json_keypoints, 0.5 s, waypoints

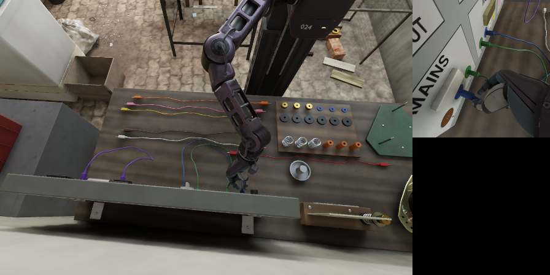R 662 -218 65, 58 41 -71, 1 -87 -50, 6, tips 14 28 105, 13 55 106, 6 38 52, -8 36 47, -19 36 43. Base. Camera 752 -312 739, -36 -6 -93, -9 100 -3
{"arm": {"points": [592.7, -267.5, 149.6, 661.6, -206.9, 71.3, 661.8, -229.2, 58.4], "thumb": [13.8, 27.8, 104.5], "index": [12.9, 54.6, 105.8], "middle": [5.6, 37.6, 52.5], "ring": [-8.5, 36.0, 46.9], "little": [-18.5, 35.5, 42.9]}, "base": [0.0, 0.0, 0.000]}

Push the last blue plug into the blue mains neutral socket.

{"arm": {"points": [592.8, -267.3, 149.2, 661.6, -209.1, 69.3, 661.7, -226.4, 59.3], "thumb": [12.3, 31.4, 104.5], "index": [13.0, 47.2, 105.9], "middle": [5.6, 36.8, 62.1], "ring": [-8.4, 33.8, 55.7], "little": [-17.7, 33.1, 49.6]}, "base": [0.0, -0.4, 0.000]}
